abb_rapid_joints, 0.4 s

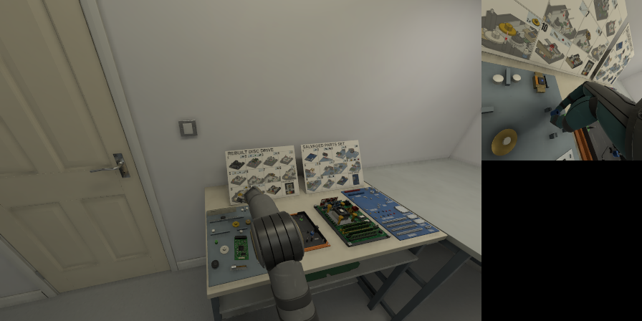R joints -17 32 -22 92 -27 36 68, 583 -69 33, 0 0 -100, 67 -74 0, 2, tips 13 28 104, 13 49 105, 6 36 57. Torso joints 427. Base. Camera 30 142 629, 87 -16 -46, -18 -98 0
MoveAbsJ [-17.2,32.1,-22.0,91.6,-27.4,35.9,68.1], vmax, fine, tool0;
g_MoveTo 1.8;
Set_thumb [12.7,28.2,103.9];
Set_index [13.2,48.9,105.3];
Set_middle [5.8,36.4,57.0];
Set_torso [427.2];
Set_base [0.0,0.0,0.0];

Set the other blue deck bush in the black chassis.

MoveAbsJ [-12.5,15.0,-22.9,105.6,-28.3,32.5,55.7], vmax, fine, tool0;
g_MoveTo 0.2;
Set_thumb [13.5,33.4,102.3];
Set_index [14.1,43.3,103.5];
Set_middle [5.8,36.9,54.9];
Set_base [0.0,-0.2,0.0];
